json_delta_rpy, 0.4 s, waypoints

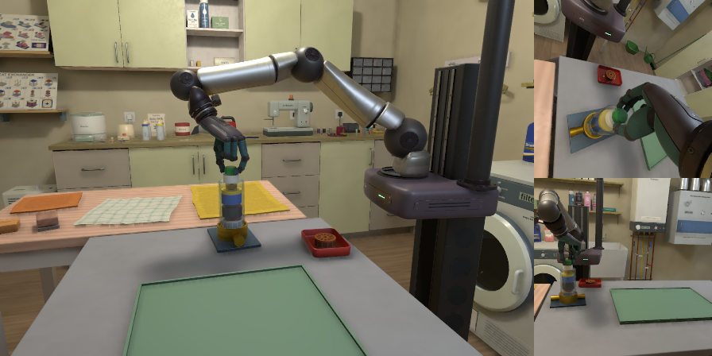R 558 69 1016, 0 -1 -100, -88 47 0, 27, tips 15 25 125, 24 67 125, 6 67 126, -10 40 66, -21 39 59. Base. Camera 549 941 1187, -9 -97 -22, -100 10 0

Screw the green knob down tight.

{"arm": {"position": {"x": 0.1, "y": 0.1, "z": -0.4}, "rotation": {"roll": 0.4, "pitch": 0.0, "yaw": -54.7}, "grip": 0.09, "thumb": {"thumb_x": 2.9, "thumb_y": 21.2, "thumb_z": -6.2}, "index": {"index_x": -2.1, "index_y": -7.3, "index_z": -2.1}, "middle": {"middle_x": 0.0, "middle_y": -9.2, "middle_z": -4.4}, "ring": {"ring_x": 0.0, "ring_y": 0.0, "ring_z": -4.6}, "little": {"little_x": 1.0, "little_y": 0.5, "little_z": -3.8}}}
